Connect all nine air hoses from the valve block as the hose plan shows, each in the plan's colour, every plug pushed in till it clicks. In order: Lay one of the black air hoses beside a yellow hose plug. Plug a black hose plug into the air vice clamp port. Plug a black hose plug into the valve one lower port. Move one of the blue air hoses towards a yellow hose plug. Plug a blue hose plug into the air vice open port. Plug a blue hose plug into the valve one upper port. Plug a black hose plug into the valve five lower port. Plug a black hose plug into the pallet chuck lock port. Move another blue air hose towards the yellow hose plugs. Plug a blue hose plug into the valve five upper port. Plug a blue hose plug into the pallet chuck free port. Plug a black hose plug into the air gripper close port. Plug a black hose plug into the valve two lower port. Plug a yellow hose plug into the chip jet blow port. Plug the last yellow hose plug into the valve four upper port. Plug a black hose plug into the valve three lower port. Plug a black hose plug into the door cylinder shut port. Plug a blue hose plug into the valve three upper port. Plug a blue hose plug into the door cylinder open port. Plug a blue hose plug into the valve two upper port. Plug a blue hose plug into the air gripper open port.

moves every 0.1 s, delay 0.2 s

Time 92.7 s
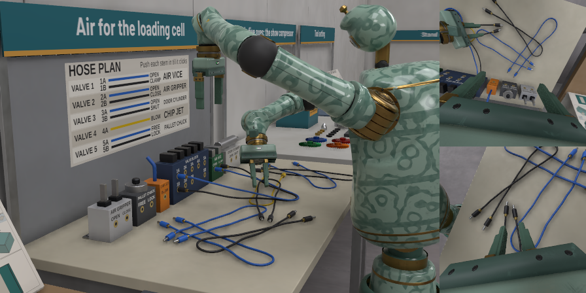C511 R530611643505582443400501492025e576550727 L494541617500600500460500408110e522505552

R498528476500501501500
R500522486
R501516495
R500512500
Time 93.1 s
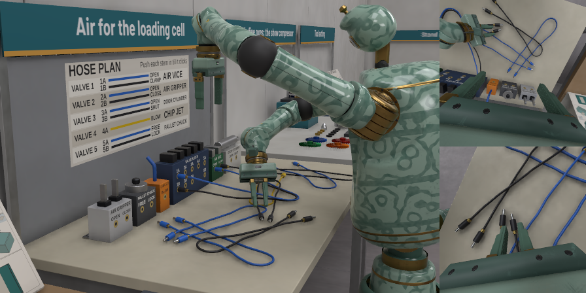C511 R530622634504582443400501493021e572557719 L493541616500600500460500408110e522505552

R500510500
hold
hold
hold
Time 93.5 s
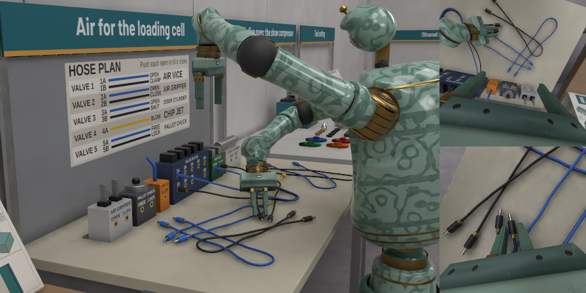C511 R530627633504582443400500493021e573560718 L494541617500600500460500408110e522505552

R501501500
R501502500
R501503500
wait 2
R501499499500500499497
R501496499500500499493
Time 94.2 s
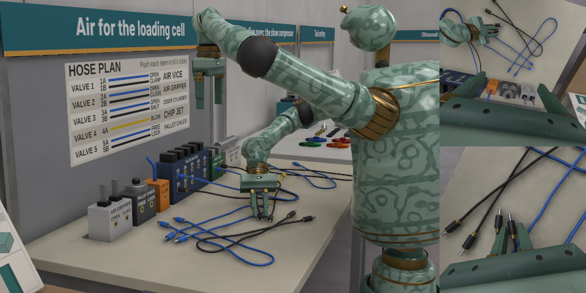C511 R530627633503582443400499493021e573560718 L494541617500600500460500408110e522505552

R501495499
R501497499500500500497
R501500500
R500502500
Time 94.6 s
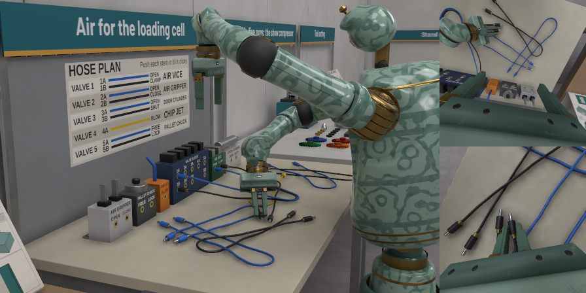C511 R530626633504582442400500493015e573560718 L494541617500600500460500408110e522505552

R500503500500500500496
R501503499500500500509
hold
hold
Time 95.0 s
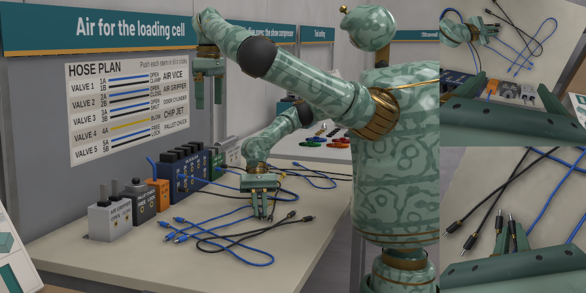C511 R530627633504582442400500493015e573560718 L494541617500600500460500408110e522505552

hold
R500501500500500500490
hold
R501501500
hold
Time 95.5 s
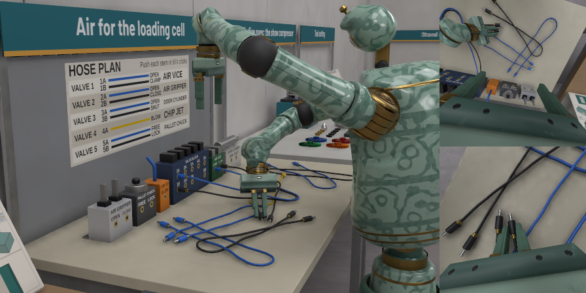C511 R530627633504582442400500493014e573560718 L494541617500600500460500408110e522505552

R500495501501501500500
R499486503501503500500
R497472506500507500500e502479511
R496458510500510500500
R495449512500512500500
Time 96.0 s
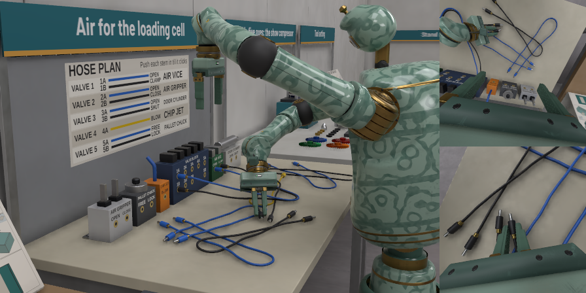C511 R529623634502582443400500497014e573556720 L493541617500600500460500408110e522505552

R494446514500514500500
R493452517500516499500
R492461521500518499500
R492471524499519500500
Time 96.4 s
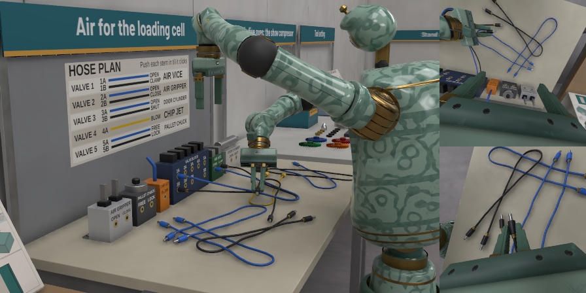C511 R527602639490582444401500516014e577542728 L494541617500600500460500408110e522505552

R491481526500519500500
R491488528500520500500
R491494528500520500500
R492497529500520500500
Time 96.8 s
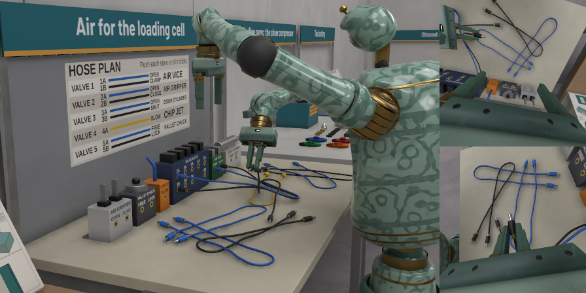C511 R523591650476582448410500543014e583536735 L494541617500600500460500408110e522505552

R492499529501520500500
R491499530501520500500
R491500530501520500500
R492500530500520500500
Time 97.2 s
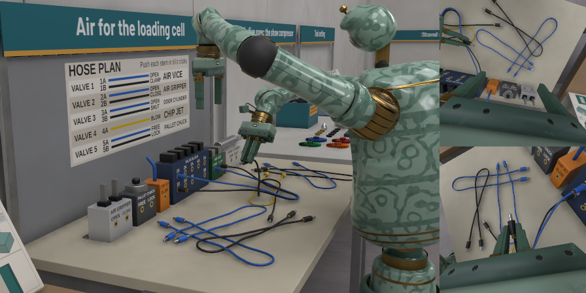C511 R519590662461582457426500567014e589534740 L494541617500600500460500408110e522505552

R493500530500519500500
R493500531500520500500
R492500531501520500500
R492499530501520500500e505494503
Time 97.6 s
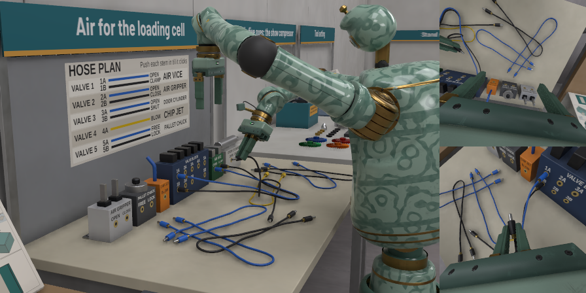C511 R515590675451582470448501586014e593534743 L494541617500600500460500408110e522505552

R493499530501520499500
R493500531500520499500
R493500531500520500500
R493502531501520500500
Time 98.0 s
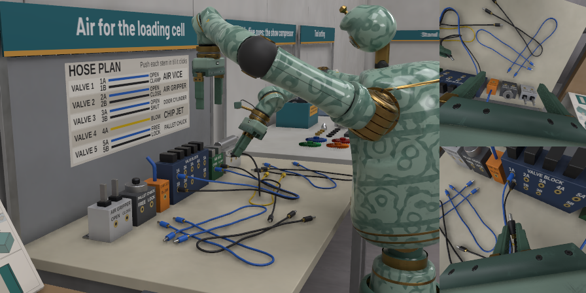C511 R511590688445582486475500597014e595533744 L494541617500600500460500408110e522505552

R493505531501520500500
R491510532501520500500
R489517532500520500500
R487527531500518500500
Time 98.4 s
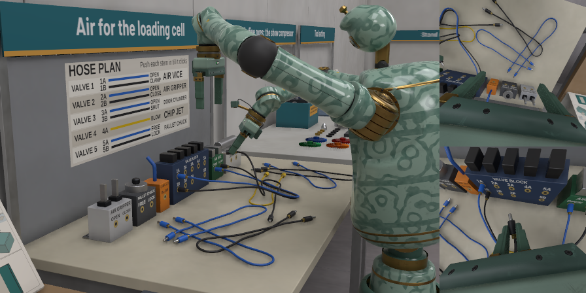C511 R507593703443582504508500600014e595534744 L494541617500600500460500408110e522505552

R485537528501516500500
R486540523501513500500
R488536517501510500500e488519490
R491528512500507501500e491514492
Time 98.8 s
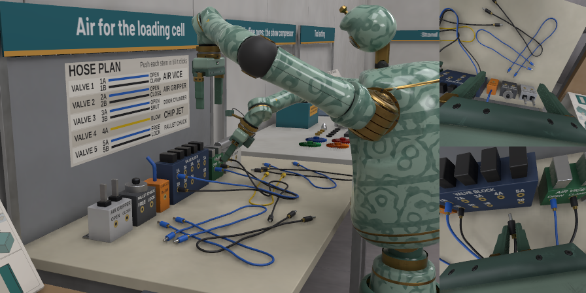C511 R500607714446582518532500595014e590542741 L494541617500600500460500408110e522505552

R493521509500505501500
R495514506
R498506503501501500500
hold
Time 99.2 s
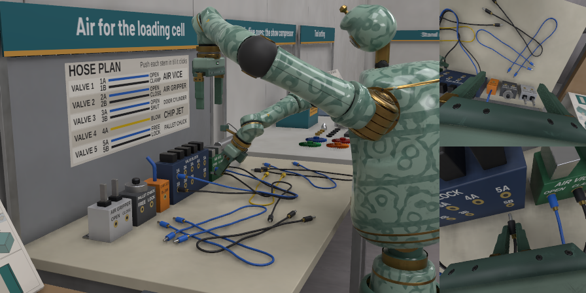C511 R497616719447582522539500592014e587547738 L494541617500600500460500408110e522505552

R501499499500500500500
hold
hold
hold
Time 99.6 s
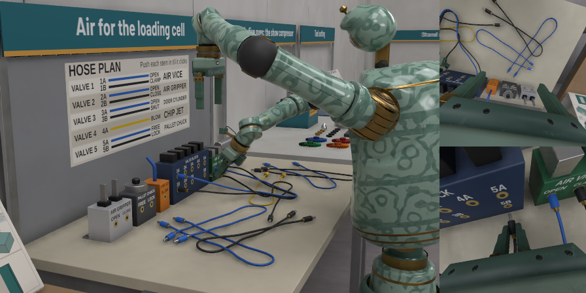C511 R497617719447582523540500592014e587548738 L494541617500600500460500408110e522505552

hold
R495500502
R490500505501500501500
R490500505
R493499504500500501500
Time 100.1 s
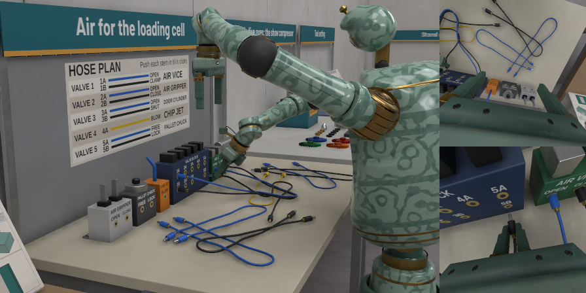C511 R494617720447582523540500592014e586548737 L494541617500600500460500408110e522505552

R494499503
R493499503
R491500503
R489500505
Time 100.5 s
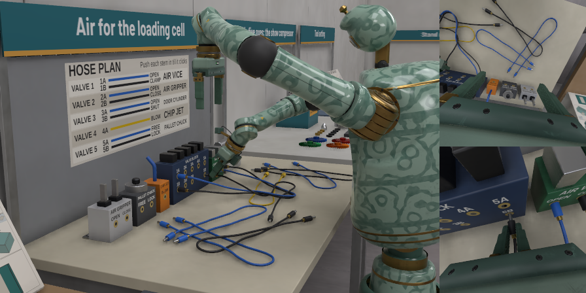C511 R492617721447581523540500592014e584549736 L494541617500600500460500408110e522505552

R490500505
R490500505501499502500
R488500506
R488500507
